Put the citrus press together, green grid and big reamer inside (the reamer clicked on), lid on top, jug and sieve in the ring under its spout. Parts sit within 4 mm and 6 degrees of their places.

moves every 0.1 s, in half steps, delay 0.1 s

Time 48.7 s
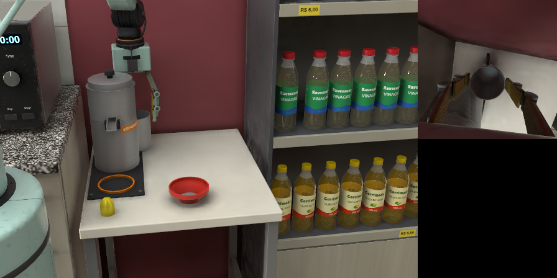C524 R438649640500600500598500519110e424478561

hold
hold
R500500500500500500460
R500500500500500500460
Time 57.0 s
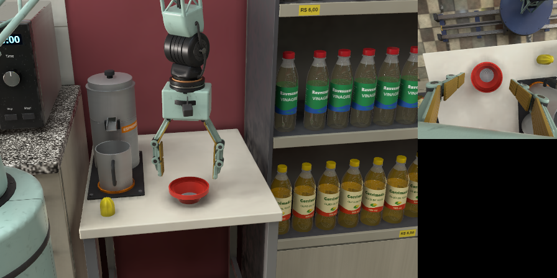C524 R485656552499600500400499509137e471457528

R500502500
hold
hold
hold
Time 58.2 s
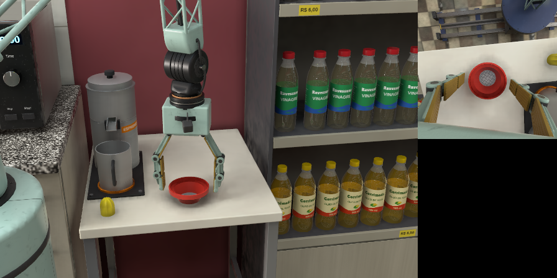C524 R486666552500600500400500509137e474466534

R500500500
hold
R500500500500500500460
R500500500500500500460
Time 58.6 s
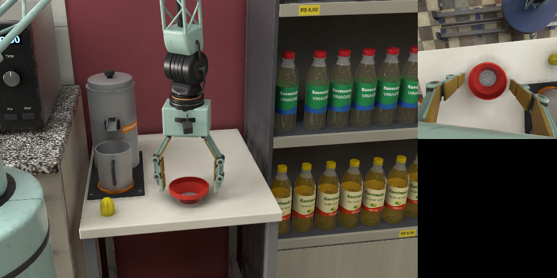C524 R486667552500600500400500509136e474466534

R500500500500500500460
R500500500500500500460
R500500500500500500460
R500500500500500500490
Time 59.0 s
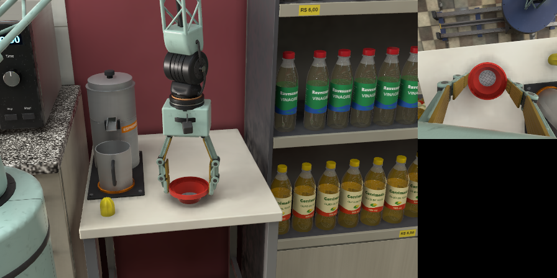C524 R486667552500600500400500509110e474466534

R500498500500500500490
R498480500500500500490
R494460500498502500500
R476434501494502500500
R456420503490504500500
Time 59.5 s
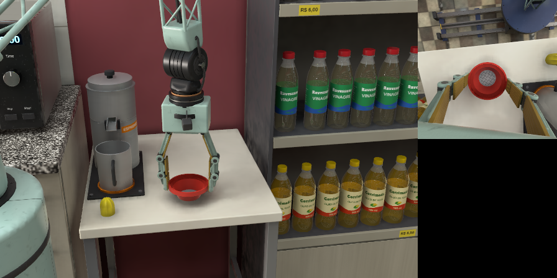C524 R485663552500600500400500510110e472463532

R438412502484504503500
R430414502482504503500
R424418504480506505500
R422420505480506505500
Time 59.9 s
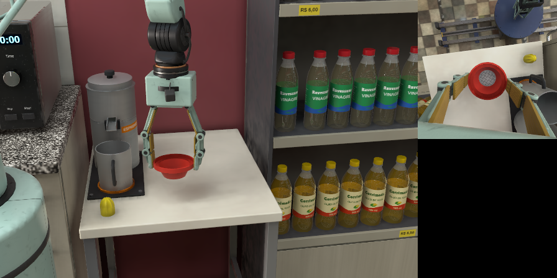C524 R474646552500600492401501513110e458448528

R418424505480506505500
R412430507480506507500
R406440509482506507500
R400452511482506507500
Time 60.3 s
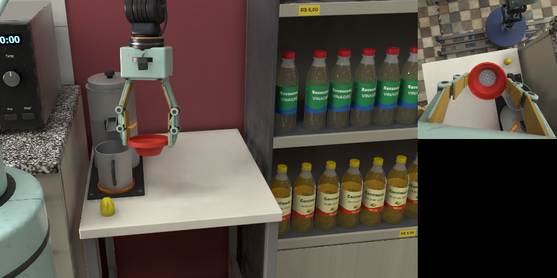C524 R457630553498598481401502517110e441439526

R396470511484504507500
R398488513488504506500
R418512511
R442528508
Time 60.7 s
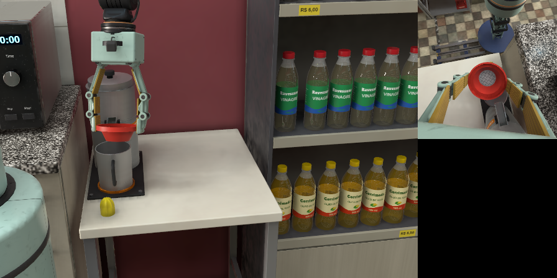C524 R435623556496595470402502520110e424437530

R470536503
R490532500500502504500
R500518500
hold
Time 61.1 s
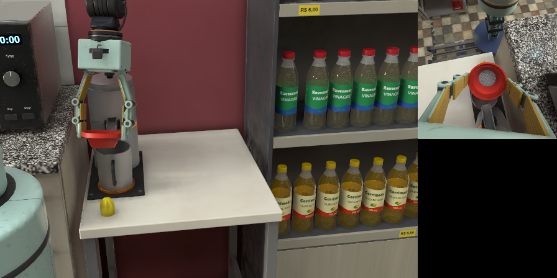C524 R429629557495595470402501520110e423441534

hold
hold
hold
R502510508
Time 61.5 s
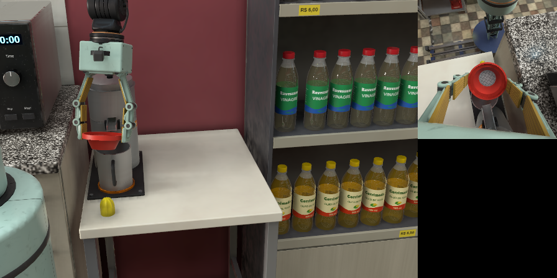C524 R429629557494595470402500521110e424441534

R505518518
R505520528
R507514534
R507510534508500498500
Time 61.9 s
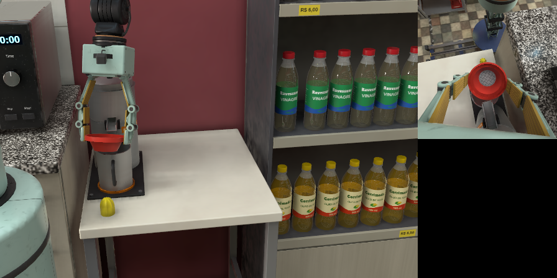C524 R430633562494595469402500521110e425446538

R507510532514500498500
R505508524522500495500
R503510520528500495500
R502512512530500495500
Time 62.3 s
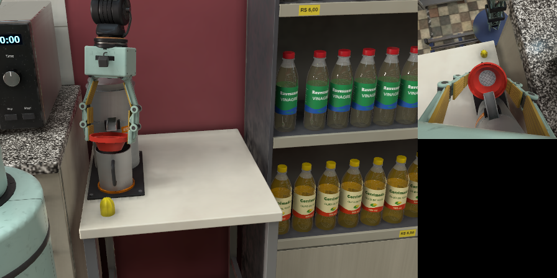C524 R432635567496598479402500521110e425445538

R502516508530500495500
R502520506524500495500
R500524504520500495500
R500526504
